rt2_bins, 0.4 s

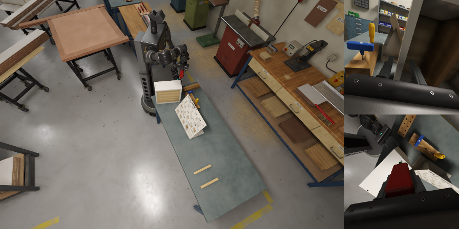R 424 -278 455, -1 1 -100, 99 -15 -1, 42. L 399 -218 138, 39 -92 -1, -92 -39 0, 40. Base. Camera 537 -1390 1575, -8 47 -88, 97 23 4

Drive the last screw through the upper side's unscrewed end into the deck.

0 152 155 111 128 128 88 180 115 172 129 105 153 127 163 128 128 128
